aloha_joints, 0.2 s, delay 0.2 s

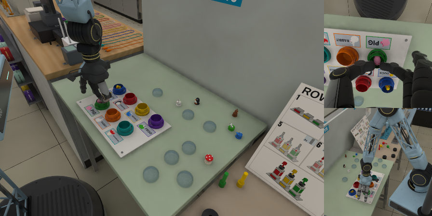R joints -5 29 13 141 -29 12 -61, 443 117 49, 0 0 -100, -27 96 0, 9, tips 0 -19 158, 30 100 175, 0 13 160, -30 94 176. Torso joints 531. Base. Camera 381 -567 548, 35 67 -65, 90 -44 2
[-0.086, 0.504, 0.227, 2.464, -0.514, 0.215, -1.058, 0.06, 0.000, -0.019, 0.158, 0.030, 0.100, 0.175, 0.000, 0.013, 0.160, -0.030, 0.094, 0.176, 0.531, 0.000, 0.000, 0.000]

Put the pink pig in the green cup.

[-0.114, 0.523, 0.197, 2.463, -0.529, 0.190, -1.042, 0.00, 0.000, -0.015, 0.156, 0.030, 0.099, 0.175, 0.000, 0.007, 0.157, -0.030, 0.094, 0.176, 0.531, 0.000, 0.000, 0.000]
